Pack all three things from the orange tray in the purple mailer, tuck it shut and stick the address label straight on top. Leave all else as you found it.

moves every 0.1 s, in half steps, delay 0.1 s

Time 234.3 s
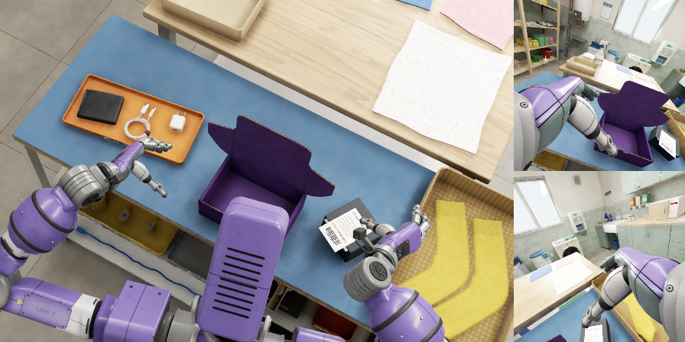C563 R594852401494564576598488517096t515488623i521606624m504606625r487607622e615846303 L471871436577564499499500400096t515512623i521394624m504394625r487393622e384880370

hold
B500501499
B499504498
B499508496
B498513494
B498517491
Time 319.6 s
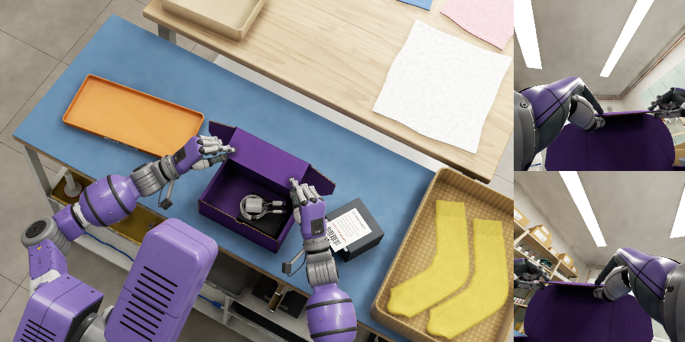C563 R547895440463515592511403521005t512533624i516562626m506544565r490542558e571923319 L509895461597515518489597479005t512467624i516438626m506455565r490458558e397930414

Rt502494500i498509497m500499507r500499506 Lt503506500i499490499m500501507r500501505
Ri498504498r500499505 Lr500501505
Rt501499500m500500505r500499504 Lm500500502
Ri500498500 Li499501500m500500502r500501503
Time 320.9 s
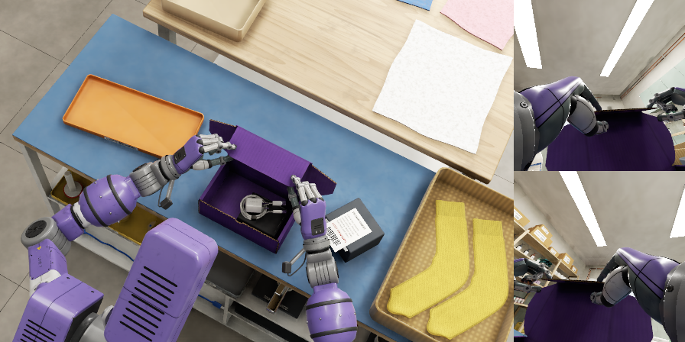C563 R547895440463515592512403521012t515527624i515566625m506543574r490540566e571923319 L508895461597515518488597479013t515473624i515434625m507456574r490460566e397930414

R521492453498500502500 L449492493498500500500e447480492
R531488450491502507500 L443488498488498503500i500501499e439472490
R534490462484504516500 L450490507477496509500
R532492480476506521500i500501500 L465492516471494509500i500499500
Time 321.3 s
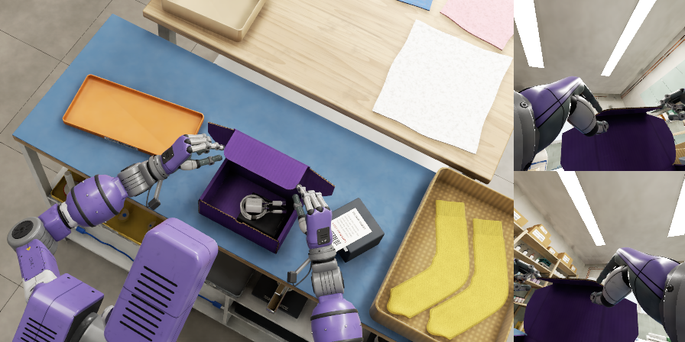C563 R552894431463519591516405526011t515527624i515563625m506543574r490540566e574921309 L499894461597518518487595473012t515473624i515436625m507456574r490460566e385925412

R527494493474508521500i500503500 L478494522467492510500i500498500
R528492499472508523500 L482492524465492512500
R530494499472508523500e483534510 L484492524465492512500
R530494499472508523500e489518513 L484494524467492510500
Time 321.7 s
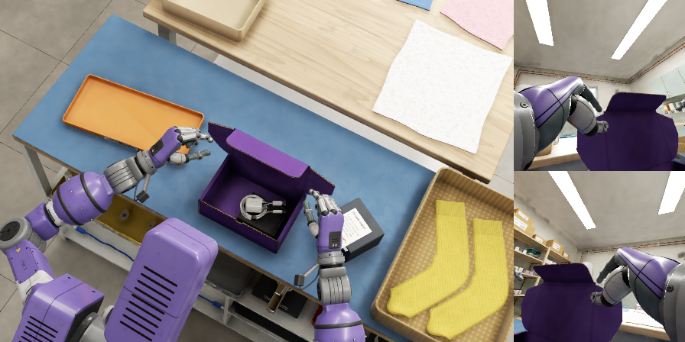C563 R558893430464530588533415542012t515527624i515566625m506543574r490540566e571927308 L493893465594530517482584450012t515473624i515435625m507456574r490460566e382923412

R530494501472508523500e494510517 L485496526467492510500
R528496501472508523500 L485494526467494512500
R528496503472508523500 L487494526465494512500
R529494505474508523500 L491494527465492512500
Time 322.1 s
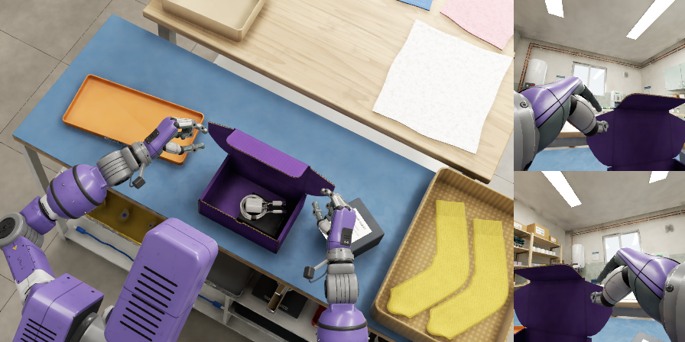C563 R564892429462542583549433556012t515527624i515566625m506543574r490540566e570927312 L490892470590541512479568429013t515473624i515434625m507456574r490460566e382918414

R529494507472508523500 L491494529465490512500
R527496509472508523500 L493496527467492512500
R527496511472508523500 L495496529467492512500
R526496515472508523500 L497496530465492512500
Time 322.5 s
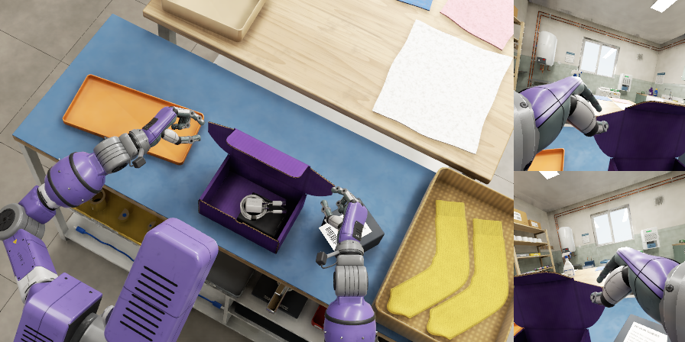C563 R570891431459551576562455564012t515527624i515566625m506543574r490540566e573921318 L488891476586551505479545413013t515473624i515434625m507456574r490460566e385912418

R526496515472508521500 L501496530465492512500
R524496518472508523500 L503496530467492512500
R526496519472508523500 L503496530467492512500
R526498521470508523500 L503498532465492512500
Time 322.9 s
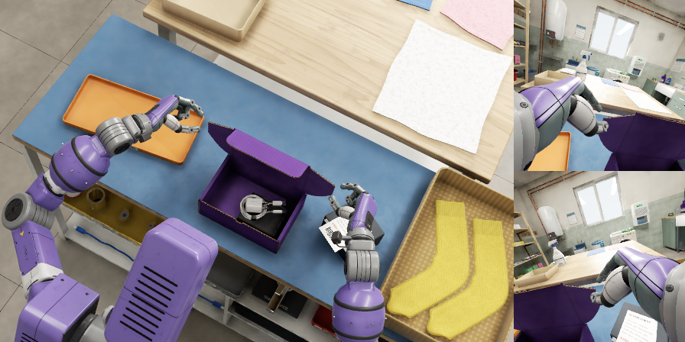C563 R576891434453558567572481567012t515527624i515566625m506543574r490540566e574913327 L488891482581558496481519404013t515473624i515434625m507456574r490460566e393906424

R522498518474506519500 L503498530469494509500
R513496511483504512500 L502498518481496506500
R504498504494502505500
hold
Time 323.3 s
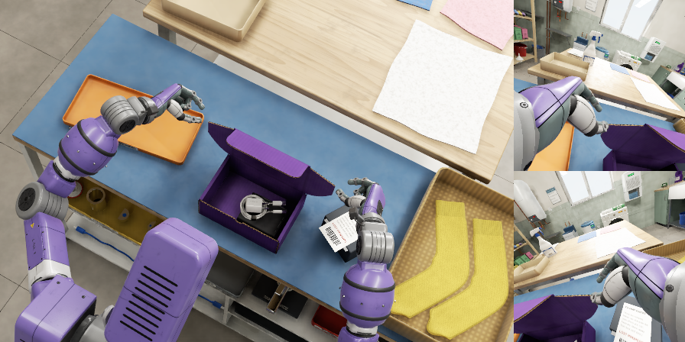C563 R579891437448562559575500566012t515527624i515566625m506543574r490540566e574908333 L489891487578561487484500401013t515473624i515434625m507456574r490460566e399902426

hold
R481516508t501502500i500498500 L517516490t500498500
R464532518t500505499i500496499 L534532480t500497500i500501500
R458536523t500502500i500499500 L540536478t501490498i501508498m500500498r500500498
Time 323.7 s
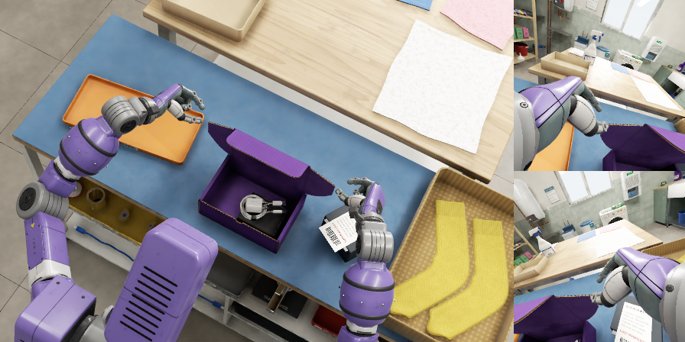C563 R576893438448561559575500566011t515528624i515565625m506543574r490540566e573910333 L491893485578561488485500401012t515472624i515434625m507456574r490460566e399904426

R462532520t500504499i500496499 L538532480t500501500i500499500m500501500r500500501
R477518512t500498500i500502500 L523518488t501494499i501505499m500500499r500500499
R492506505t500499500i500501500 Lt499504501i499497501m500500501r500500501
Rt500498501 L500500498t500498500i500501500
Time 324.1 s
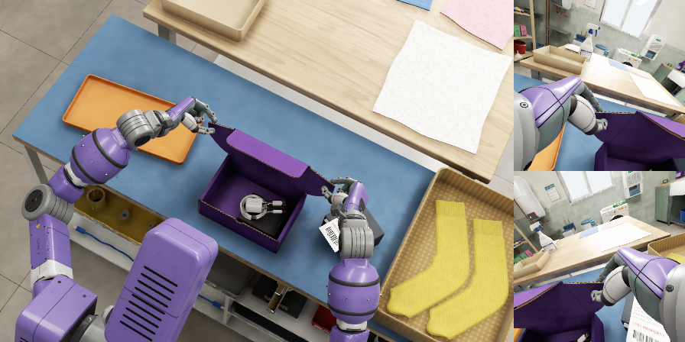C563 R570898442448561559575500566009t515530624i516564625m506543574r490540566e572912334 L497898482578561488485501401004t516467623i516439624m507456574r490460565e401907426

Lt499504501i499497501
Rt500502500i499499500 L500500500t500499501i500499501
Rt500505500i500497501 Lt500497501i500502501
Rt500505500 Lt500495500i500504500
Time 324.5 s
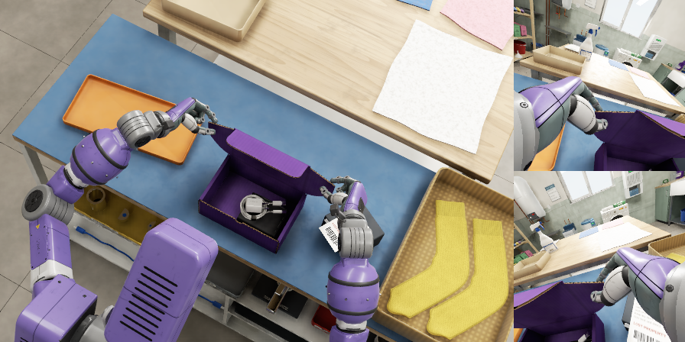C563 R570898442448561559575500566008t515530624i515564625m506543574r490540566e572912334 L497898482578561488485501401007t515468625i515436625m507456574r490460566e401907426

Rt500504500i500495500 Lt500494500i500505500
Rt500504500i501493500 Lt500495500i501505500
Rt500504500i501494500 Lt500495500i501505500
Rt500504500i501494500 Lt500495500i501505500
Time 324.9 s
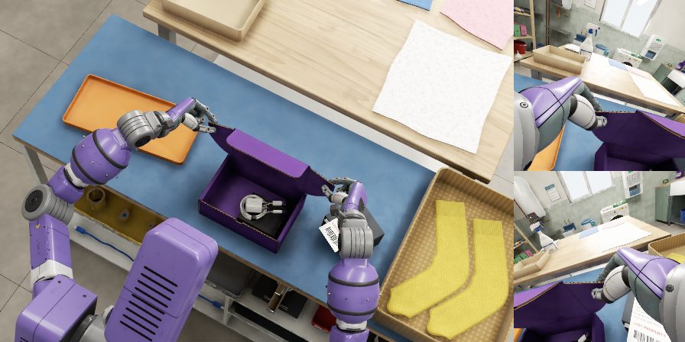C563 R570898441448561559575500566000t515536624i516558626m506543574r490540566e572912334 L497898482578561488485501401000t515462625i516442626m507456574r490460566e401907426

Rt500504500i501494499 Lt500496500i500505500
Rt500504500 Lt500494498i500505498
Rt500501499i500497499 Lt501484494i502515494m500500498r500500498
Rt501511495i502487495m500500499r500500499 Lt503475488i505524488m500500497r500500497
